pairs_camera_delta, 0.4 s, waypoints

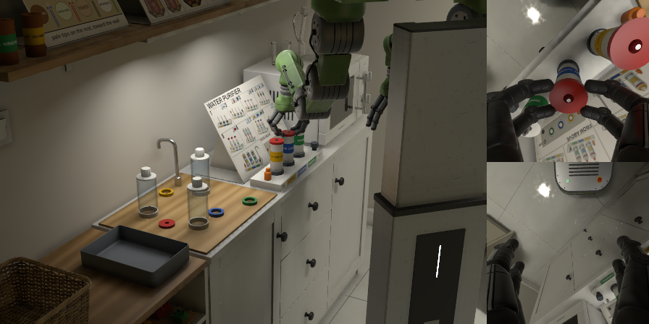R 478 -127 2211, 1 93 38, -96 11 -25, 126, tips 18 -74 147, 18 74 147, -18 74 147, -18 -74 147. L 154 -94 2383, 0 93 38, -95 12 -28, 35, tips 19 27 130, 18 -25 131, -18 -24 130, -18 25 130. Base. Camera 1749, -1 -93 -38

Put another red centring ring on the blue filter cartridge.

R: position x=+0 y=+0 z=+0 | L: position x=+0 y=+0 z=+0 grip=+13 thumb thumb_x=+0 thumb_y=+6 thumb_z=+0 index index_x=+0 index_y=-7 index_z=+0 middle middle_x=+0 middle_y=-7 middle_z=+0 ring ring_x=+0 ring_y=+7 ring_z=+0 | base forward=+0 left=+0 turn_left=+0.0
